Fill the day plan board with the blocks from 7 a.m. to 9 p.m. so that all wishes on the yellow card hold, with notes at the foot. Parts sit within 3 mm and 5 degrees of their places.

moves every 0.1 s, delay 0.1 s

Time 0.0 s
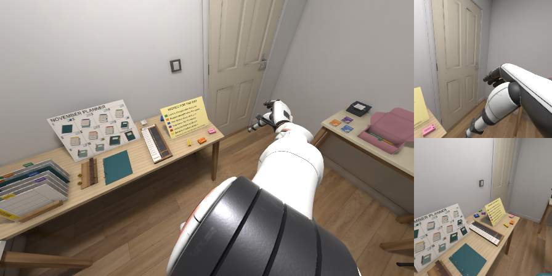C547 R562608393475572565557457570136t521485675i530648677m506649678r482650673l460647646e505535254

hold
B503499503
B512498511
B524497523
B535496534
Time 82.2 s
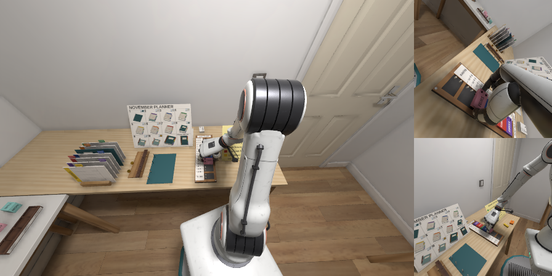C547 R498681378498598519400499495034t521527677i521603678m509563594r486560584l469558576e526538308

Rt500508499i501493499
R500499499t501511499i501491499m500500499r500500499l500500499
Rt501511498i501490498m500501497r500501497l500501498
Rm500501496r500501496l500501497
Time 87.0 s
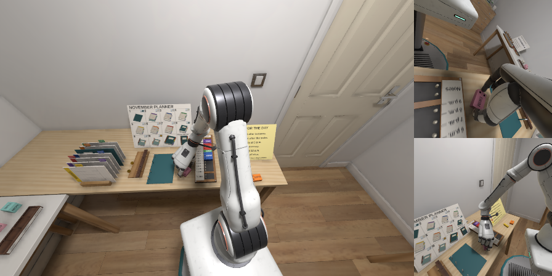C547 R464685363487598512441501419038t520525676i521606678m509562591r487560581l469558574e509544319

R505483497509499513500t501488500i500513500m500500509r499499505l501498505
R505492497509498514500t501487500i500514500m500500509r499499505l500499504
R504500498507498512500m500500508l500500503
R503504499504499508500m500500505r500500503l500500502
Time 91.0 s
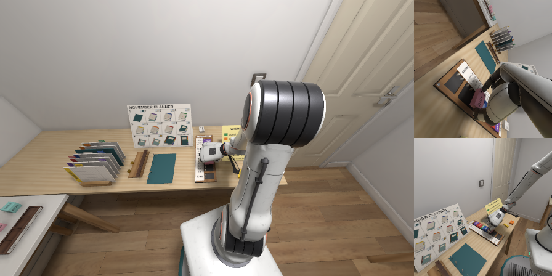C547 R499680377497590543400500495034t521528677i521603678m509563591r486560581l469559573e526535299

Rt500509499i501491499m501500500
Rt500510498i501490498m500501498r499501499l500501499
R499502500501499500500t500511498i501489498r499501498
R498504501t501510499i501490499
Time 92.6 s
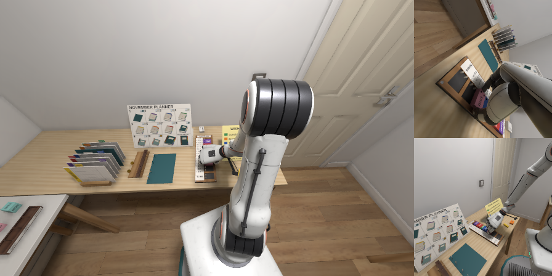C547 R498686378497590543400500494033t521529677i521602678m509563593r486560582l469558575e526537305

Rt501509499i501491498m500501496l500501498
Rt501508499i501492499r500501498
Rt500504500i500496500m500501500r500500499
R500500500499500501500t500501500i500499500m500499502r500500501l500499501
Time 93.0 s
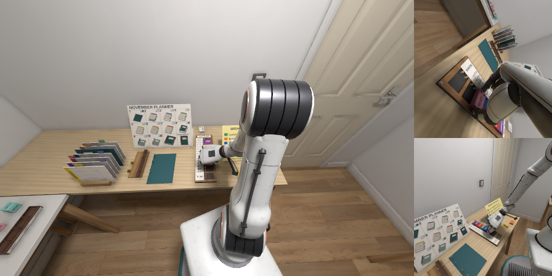C547 R498686378497590543400500494034t521528677i521603678m509564589r486561580l469559573e526537305

R500499500498500500500t500499500i500501500
R501499501498499500500t500499500i500501500r500500501
R501493500498499500500t500498500i500502500
R503484499t500498500i500502500
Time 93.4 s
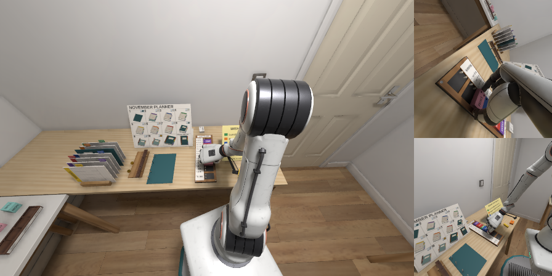C547 R498685377497591541400500493036t520526677i521605678m509563591r486560581l468558574e526537305

R506477498498496500500t500492500i500509500m500499505r500499503l501500502
R513476497495489500500t501488500i500513500m500500508l502497504
R523478496491482499500t501487500i500514500m500499510r500497509l501498507
R533483492487476497500i500509500m500500508r500498507l500500505
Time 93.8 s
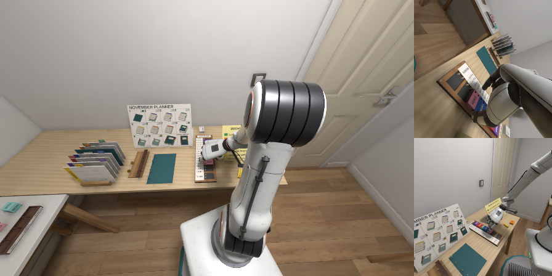C547 R503675376491594534403499478054t521515677i521618678m509562599r486559586l470556578e528535301

R541488489485472494500m500499505r500499507l500500505
R546493488484470492500m500500503r500500503
R546497487485470490500r500500503l501499503
R546500486486470488500
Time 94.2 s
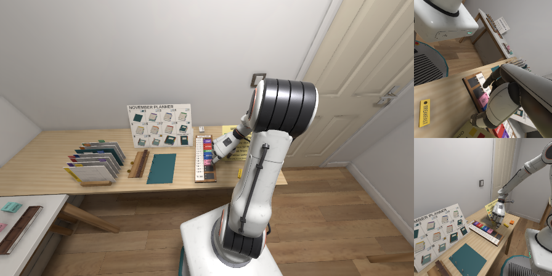C547 R522671369491599510421499439060t521511677i521622678m509562605r486557593l469555583e532540312

R542503486488470486500
R540506487489470485500
R534509488491472486500
R528513489493475487500
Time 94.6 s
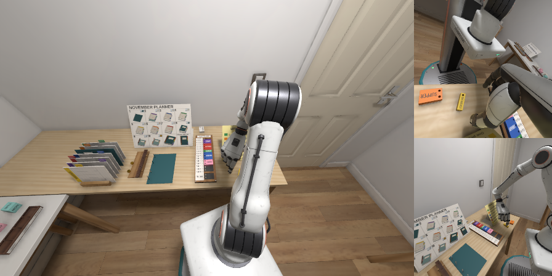C547 R540674363509599495455500411060t521511677i521622678m509562605r486557594l470555584e531544320

R518515492496481489500
R510518494498488492500
R505514497499494496500
R502507498
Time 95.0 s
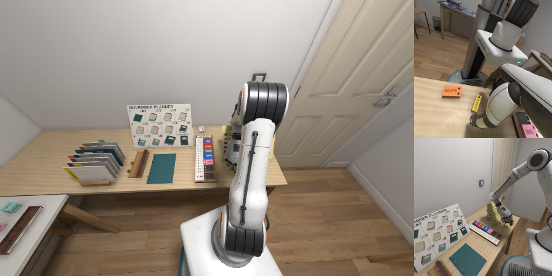C547 R547681361521598494473500404060t521511677i521622678m509562605r486557594l470555584e529547325

R500501499500499499500
hold
hold
hold
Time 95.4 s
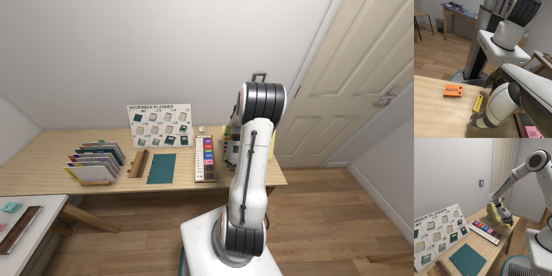C547 R547681361522597494474500404060t521511677i521622678m509562605r486557594l470555584e528547325

R499505499t500502500i500499500
R499511499t500508500i500493500
R499513499t500512500i500489500
R500510500500501501500t500511500i500489500
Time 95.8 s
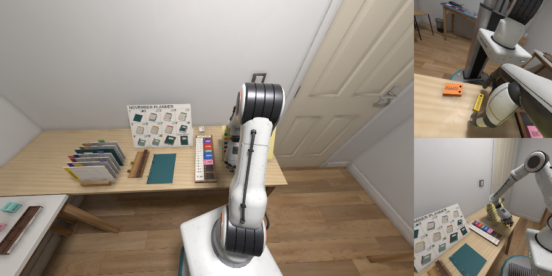C547 R547685361522597494474500404050t522518677i521615678m509562605r486557594l470555584e528549328

R500508500t500510500i500488500
R500507499t500509500i500494500
R499505499t500502500i500494500
R499502500t500503500
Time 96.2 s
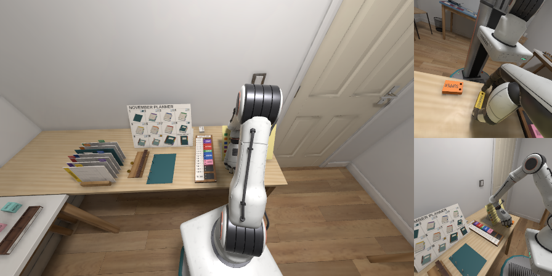C547 R546688361521598493473499404035t522528677i521606678m509562605r486557594l470555584e529551330

R500501500t500504499i501492499
Rt501515497i502483496m500500496r500500496l501501497
Rt502521496i503477495l501501496
R500499499t501518496i502482496m500500495r500500496
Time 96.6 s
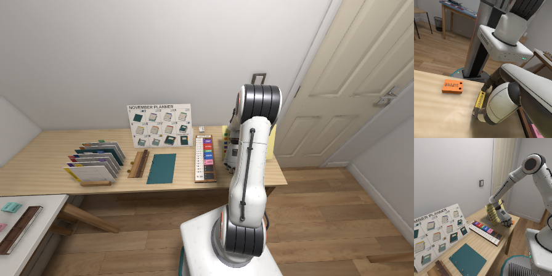C547 R546689361521598494473500404032t522528676i522602678m509562602r486557591l470556581e529551330

Rt501518497m500500495r500500496l501501496
Rt501516497i501485497r500500496
R500498499t501514498i501486498m500500496r500501496l500501497
R497489498t501513498i501487498m500500496r500501496l500501497
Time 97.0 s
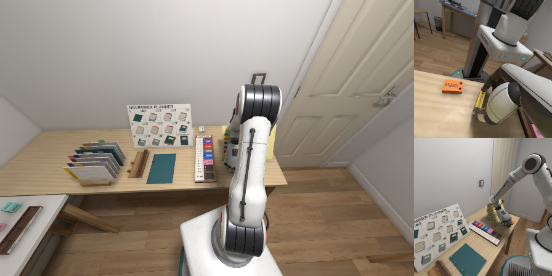C547 R546689361521598494473500404032t522528676i521602678m509562597r486558586l470557577e529551330

R493478498t501512498i501488498m500500496r500501496l500501497
R482470497501504500500t501511498i501489498m500500496r499501496l500501497
R471468497500510500500t500509499i501490499m500501496r499501497l500501497
R459471503499515500500t500508499i501491499r499501497
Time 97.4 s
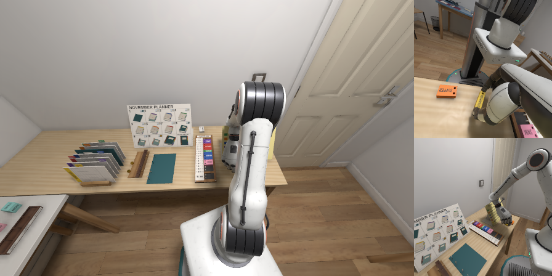C547 R539677360521598493466501406033t522528676i521602678m509562591r486559581l469559573e526545322

R451477511499519500500i501492499m500502498r500502498l500501499
R449483520499521501500t500507499i501493499
R450489527500523501500t500505499i501495499m500500501r500501500l500500501
R454493535500523501500t500504499i500496499m500499503r500500502l501499502
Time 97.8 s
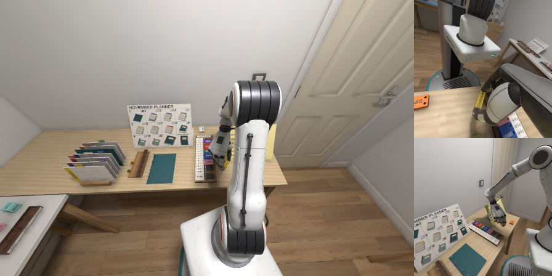C547 R517669367519597487440501420034t522528676i521603678m509564589r486560580l469560573e522545323

R458496541500523502500t500504500m500499504r500499503l501498503
R464499546500522502500t501507499i501493499
R469501549500522502500t501511498i502490498m500500501l501500500
R475503551501521501500t501513498i502488498m500500498r499501498
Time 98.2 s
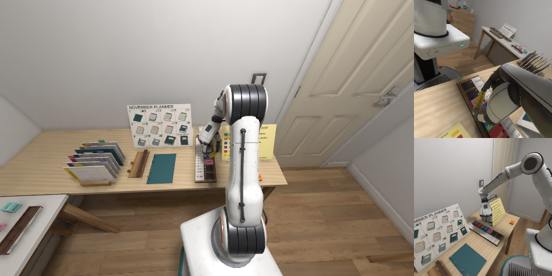C547 R501668386513597481417500444033t522528676i521603678m509563593r486559583l469558575e520553333

R481504553502521501500m500501497l500501498
R486505554502521501500t501514498i501487498m500501497r500501497l500501498
R491507554502520501500r500501498
R496509552502518501500m500500499
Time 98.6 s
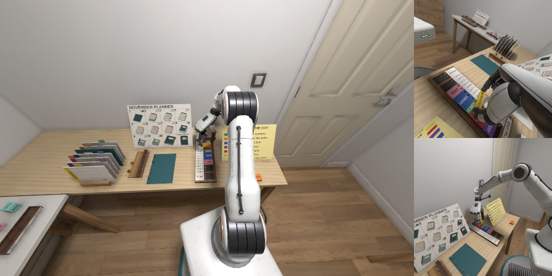C547 R494670408507597478404500471033t522529676i521603678m509564590r486560580l469559573e521565344

R501511550502517501500t500512499
R505513543502515500500t500511499i501488498
R507514535502512500500t500510499i501490498
R506515523502507500500t501508499i501492499
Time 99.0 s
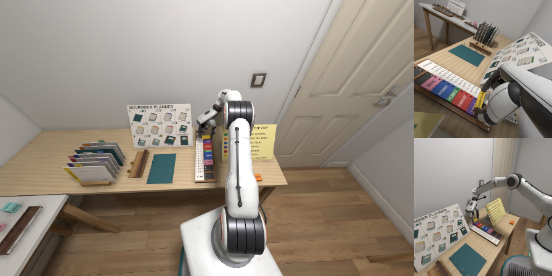C547 R494675427501597477400499492034t521528677i521602678m509564589r486561580l469559573e524578353

R505515514502504500500t501506499i501494499
R503510506t501505499i501495499m500500501r500500501l501500501
Rm500499503r500500502l501499502
R500499500t500506499r500499502
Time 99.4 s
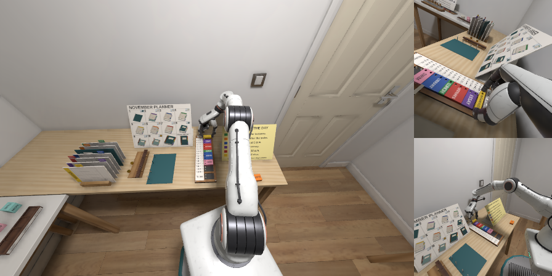C547 R496680431500598478400499495034t522527677i521603678m509563591r486560581l469559574e525583355

Rt500510499i501491499
Rt500514498i501487498m500500499r500500499
R499502499501499500500t501515498i501486498m500501498r500501498l500501499
R498504500t501513498l500501498
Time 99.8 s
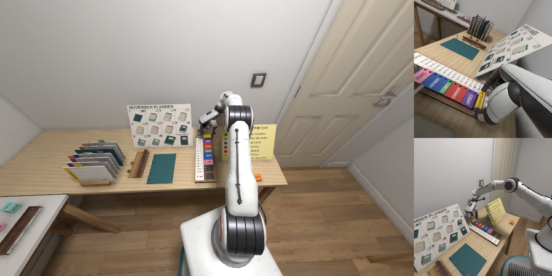C547 R496680431501598479400500495033t522528677i521602678m509563591r486560581l469559574e525582355

R498506500501499501500t501511498i501489498m500501498r499501498
R499505499t500509499i501491499
R500503498500500499500t500507499i501493499
R499501498500500498500t500506499i501494499m500499501r500500501l501499501
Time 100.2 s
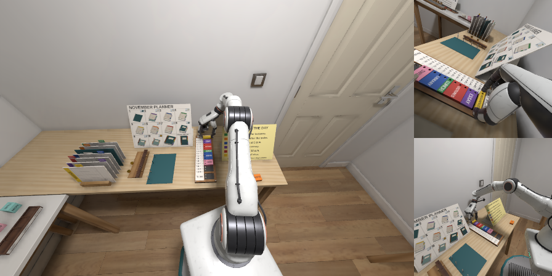C547 R495683431501598479400499494034t521528677i521603678m509564589r485561580l469559573e525584355

R498502498501500497500t501504499i501495499m500499503r500499502l501499502
R499503498501500497500i501496499m500499505r500499503l501499503
R500504498500500498500t501506499i501495499r500499503l501499503
R500504499t500510499i501491499l501499501
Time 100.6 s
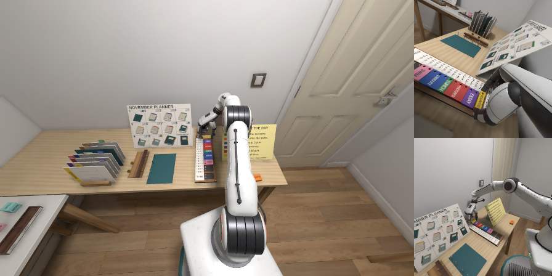C547 R495684431504598480400503494034t522527676i522602678m509563594r486559583l469558575e524583355

R500503499500500501500t500516498i501487498m500500499r500500499l501500499
R500502499500500502500t501520497i502484497m500500497r500501497l500501498
R501501499500500503500t501517497i501486497m500501496l500501498
R501501499501500503500t501514498i501488498m500501497r500501497l500501498
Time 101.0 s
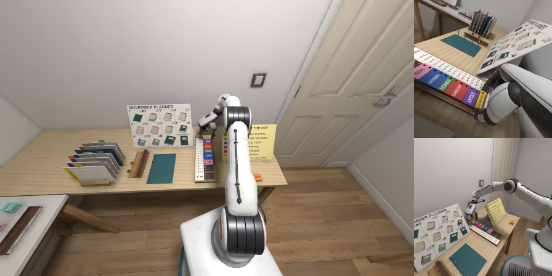C547 R495685431502598479400501494033t522528677i522601678m509563591r486560582l469558574e524584356

Rt501512498i501490498m500501498r500501498
R500500500500500501500t500511499i501491499
Rt500510499i501492499m500500499
Rt500509499
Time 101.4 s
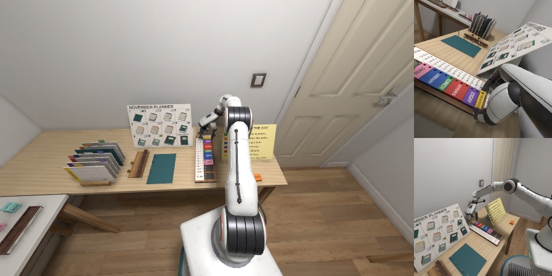C547 R495685431500598480400499494034t522528677i521602678m509564589r486561580l469559573e525584356

Rt500508499i501493499
R499498499t499506499i500494499m500500501
R500497499i500495499m500499503r500500502l501499502
R500497499t500505499i500496499m500499504r500499503
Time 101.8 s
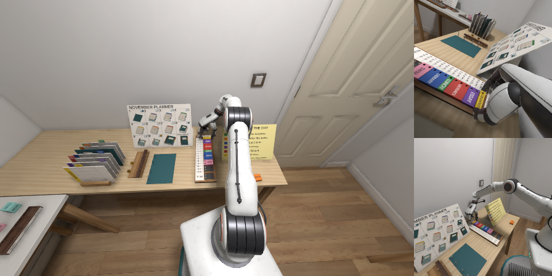C547 R495685431500598480400499494034t522527677i521602678m509564590r486560580l469559573e525584356

R500497499m500499504r500499503l501499503
Rt501507499i501494499r500499502
Rt501511499i501491499m500500501r499500500l501500500
Rt500513498i501489498m500501498r499501498l500501498
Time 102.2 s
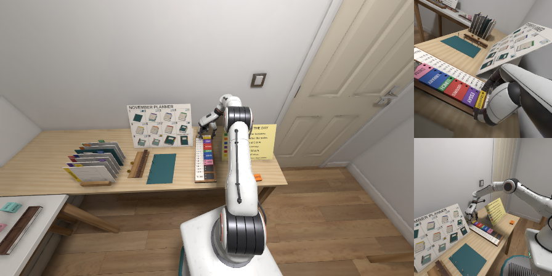C547 R495685431500598480400499494034t522527676i521602678m509563594r486559584l469558576e525584355

Ri501488498m500501496r500501497
Rt500511498i501490498r500501497l500501498
Rt501510499i501491499m500500497r500501498
R499498499t501509499i501492499
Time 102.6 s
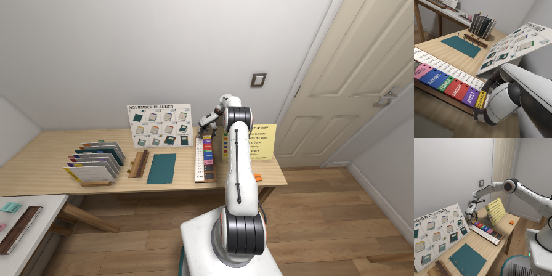C547 R495685431500598480400499494034t522528676i521602678m509564590r486560580l469559573e525584356

Rt501508499
Rt500508499i501493499
Rt500506499i501495499m500500501
Ri501496499m500500503r500499502l501499502
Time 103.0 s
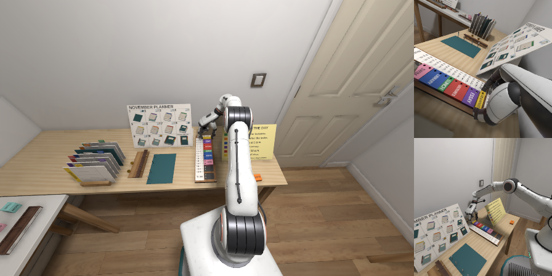C547 R495685431500598480400499494034t522527677i521602678m509564589r486561580l469559573e525584355

Rt500505499i500496499m500499504r500499503l501499503
R499498499500500499500t500508499i500495499m500499504r500499503l501499503
R499498498499501496500t501512499i501491499m500500501r500500501l501500501
R498498498499501495500t501515498i502488498m500501498r500501498l500501498
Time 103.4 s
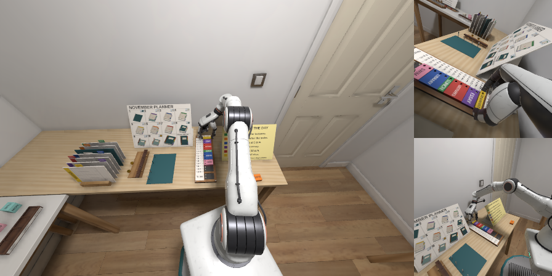C547 R495684431503598479400502495034t522527676i521602678m509563594r486560583l469558576e524584355

R498498499499501495500t501514498m500501497r500501497
R498499499500500496500t500511498i501490498m500501497l500501498
R499499499500500498500t500509499i500492499r499501498
Ri500493499l501500499
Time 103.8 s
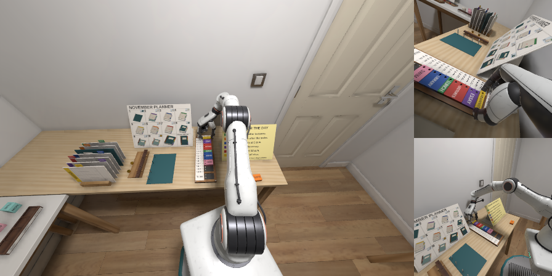C547 R495684431508597478400507495034t522527677i521602678m509564590r486561581l469559573e523583355

Rt501508499i501494499
Rt501507499i501494499
R500500499t500506499i500496499m500499502r500499501l501499501
R500501498501499500500i500495499m500499503r500499503l501499502
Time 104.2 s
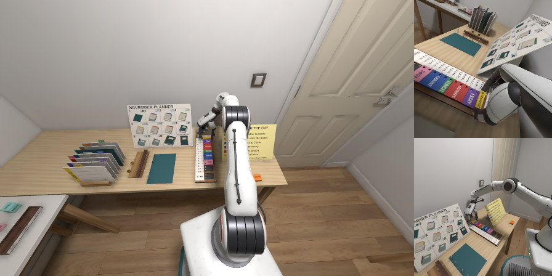C547 R495684431508597478400507495035t522527677i521602678m509564590r485561580l469559573e523583355

R500503498t500507499i501494499
R500503499t500510499i501491499m500500501r500501500
R500502500500500501500t501512499i502490499m500500498r500501498l500501499
R500502499t501513498i501490498l500501498
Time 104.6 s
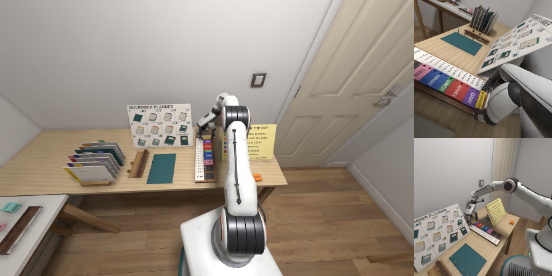C547 R495685431507597479400506494034t522527677i521601678m509563592r486560582l469558574e523583355

R501502499500500502500t501511498i501491498m500501497r500501498
R502502499500500504500t500509499i500494499
R502502499
Rt501513499i501491499
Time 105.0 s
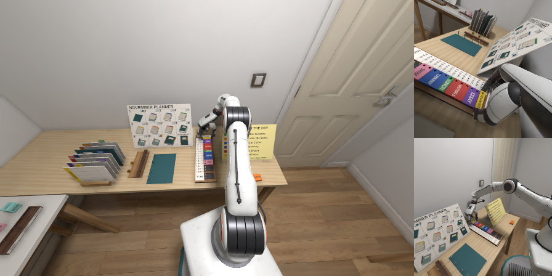C547 R495686431503598479400502494035t521527677i521602678m509564589r486561580l469559573e524584356

R500501499499500500500t501512498
Rt501511499i501492499
Rt501508499i501494499
Rt500507499i500495499m500499501
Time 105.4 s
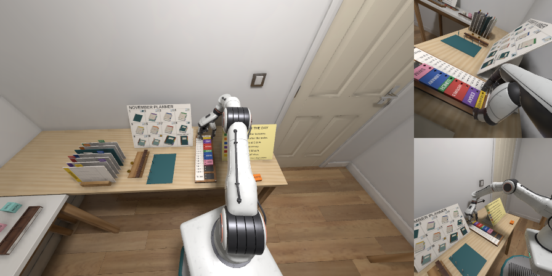C547 R495686431503598478400502494035t522527677i522602678m509564589r486561580l469559573e524585356

Rt500506499i500497499m500499503r500499502l501499502
R500500498m500499504r500498503l501499503
R500498499t501509499i501495500
Rt501512498i501491499m500500501r499500500l501500500
R500498499t501515498i501487498m500500498r500501498
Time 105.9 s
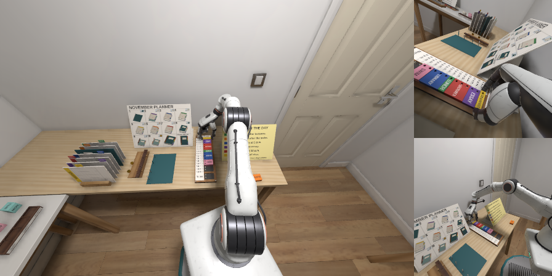C547 R495686431503597478400502494034t522527677i521602678m509563593r486559583l469558575e524585356

Rt501512498i501488498m500501497r500501497l500501498
Rt500510498i501490498m500501497r500501497l500501498
Rt500508499i501492499
Rt500507499i501494499r500501499
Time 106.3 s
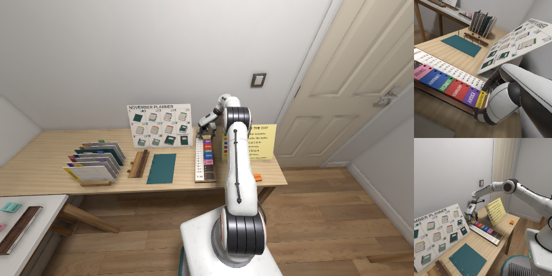C547 R495685430503597478400502494034t522528677i521602678m509564590r486560580l469559573e524585356

R499498499500500499500t500507499m500499501r500500501l501499501
R498497500499500497500m500499502
R498498500499500496500r500499502
R499500500t501508499i501493499
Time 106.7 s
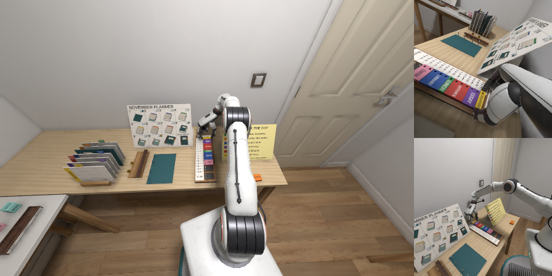C547 R495685431506597477400505494034t522527677i521602678m509563591r486560581l469558574e523585356

R500501499500500500500t501510499m500500499r499501499
R500502499500500502500i501492499m500501498l500501499
R501502499500500503500r500501498
R501502499500500504500t500509499
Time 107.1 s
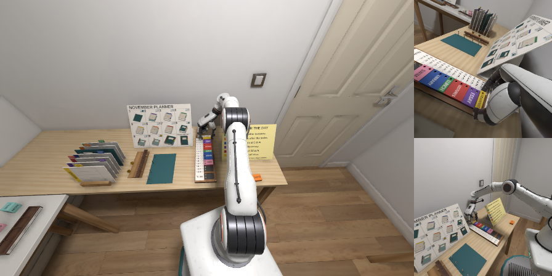C547 R495685431505597477400504494034t522527677i521601678m509564590r485561581l469559573e523586356

R501501499500500503500
R501501499t500509499i500494499
Rt500508499i500495499
Rm500499501r499500501l501500501
